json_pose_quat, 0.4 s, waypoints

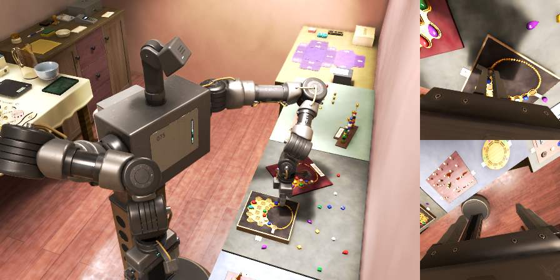R 446 -382 404, 0 0 -100, 0 -100 0, 110. L 374 340 48, -1 0 -100, 58 -81 0, 12. Camera 898 -715 1206, -52 61 -60, 75 66 0
{"right": {"position": [0.446, -0.382, 0.404], "rotation": [0.000, -1.000, 0.000, 0.000], "gripper": 0.110}, "left": {"position": [0.374, 0.340, 0.048], "rotation": [0.001, -0.952, -0.306, 0.003], "gripper": 0.012}}

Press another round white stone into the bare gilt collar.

{"right": {"position": [0.446, -0.381, 0.404]}, "left": {"position": [0.374, 0.341, 0.036], "rotation": [-0.001, -0.952, -0.306, 0.000], "gripper": 0.000}}
